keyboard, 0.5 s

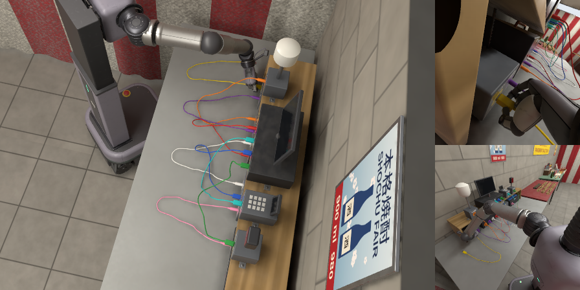R 311 1782 1121, 44 89 -7, -15 0 -99, 4, tips 10 29 90, 15 53 93, 6 38 52, -8 36 47. Base. Camera 1816, 6 91 42, 100 -7 0

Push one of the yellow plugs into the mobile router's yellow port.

> a1 f4 s6 k7 j1 x4
